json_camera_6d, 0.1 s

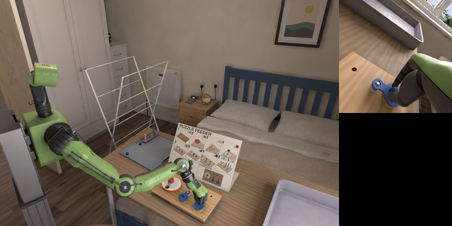R 155 452 1193, 3 90 44, 78 25 -57, 4, tips 15 33 124, 16 59 126, 6 44 67, -10 42 60. Base. Camera 995, -2 -90 -44
{"arm": {"position": [0.155, 0.452, 1.193], "rotation": [0.624, -0.360, 0.694, 0.781, 0.252, -0.571], "gripper": 0.004, "thumb": [0.015, 0.033, 0.124], "index": [0.016, 0.059, 0.126], "middle": [0.006, 0.044, 0.067], "ring": [-0.010, 0.042, 0.060]}, "base": [0.000, 0.000, 0.000]}

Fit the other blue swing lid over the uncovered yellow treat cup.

{"arm": {"position": [0.155, 0.454, 1.196], "rotation": [0.621, -0.362, 0.696, 0.783, 0.251, -0.568], "gripper": 0.000, "thumb": [0.016, 0.038, 0.123], "index": [0.017, 0.054, 0.124], "middle": [0.006, 0.044, 0.067], "ring": [-0.010, 0.041, 0.060]}, "base": [0.000, 0.000, 0.001]}
